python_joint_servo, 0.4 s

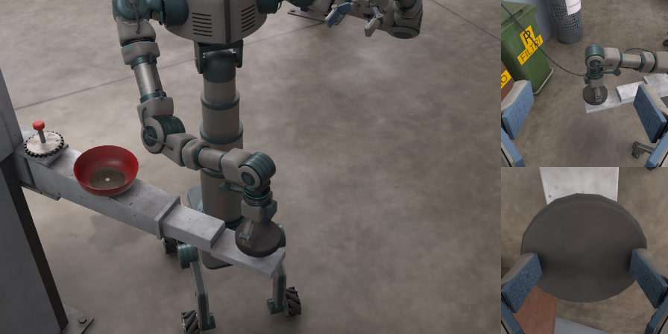R joints 43 0 -38 71 -154 104 172, 529 -34 838, 0 1 -100, -71 70 1, 94. L joints 16 65 27 139 -73 64 -7, 360 233 1288, 57 -76 -31, -82 -56 -12, 96. Torso joints 416. Camera 1526 -333 1985, -72 20 -66, 28 96 0
right.servo_j([0.748, 0.005, -0.667, 1.238, -2.689, 1.823, 3.001])
right.gripper.move(0.094)
left.servo_j([0.279, 1.136, 0.471, 2.423, -1.274, 1.120, -0.130])
left.gripper.move(0.096)
torso.move(0.416)

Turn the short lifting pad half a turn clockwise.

right.servo_j([0.694, 0.012, -0.575, 1.520, -2.784, 1.911, 3.010])
right.gripper.move(0.096)
left.servo_j([0.278, 1.136, 0.475, 2.428, -1.274, 1.121, -0.126])
